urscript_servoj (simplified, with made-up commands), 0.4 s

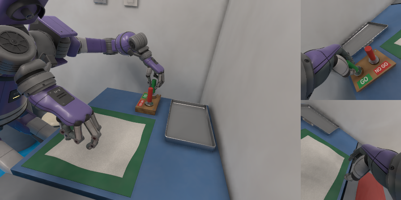R joints 138 63 -85 141 -112 87 -102, 451 -166 123, 0 0 -100, 100 0 0, 48, tips 15 15 125, 24 78 126, 6 77 126, -10 40 66. L joints 97 73 -48 118 67 -75 36, 535 295 92, 0 0 -100, -99 11 0, 13, tips 15 -32 125, 24 -60 125, 5 -59 125, -10 -42 56. Torso joints 244. Base. Camera 661 -401 397, -17 86 -48, 97 24 9
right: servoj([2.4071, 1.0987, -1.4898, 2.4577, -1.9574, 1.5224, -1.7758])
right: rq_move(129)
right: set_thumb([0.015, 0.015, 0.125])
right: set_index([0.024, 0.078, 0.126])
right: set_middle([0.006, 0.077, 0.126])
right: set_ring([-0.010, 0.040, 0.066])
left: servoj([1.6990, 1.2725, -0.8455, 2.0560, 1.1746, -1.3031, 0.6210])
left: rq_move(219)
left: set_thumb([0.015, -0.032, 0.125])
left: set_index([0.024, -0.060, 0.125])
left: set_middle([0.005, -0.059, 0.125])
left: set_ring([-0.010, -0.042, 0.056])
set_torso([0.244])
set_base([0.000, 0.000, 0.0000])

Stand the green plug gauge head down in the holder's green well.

left: servoj([1.6761, 1.2758, -0.8530, 2.0585, 1.1563, -1.2791, 0.6274])
left: rq_move(255)
left: set_thumb([0.017, -0.050, 0.118])
left: set_index([0.022, -0.050, 0.122])
left: set_middle([0.005, -0.051, 0.121])
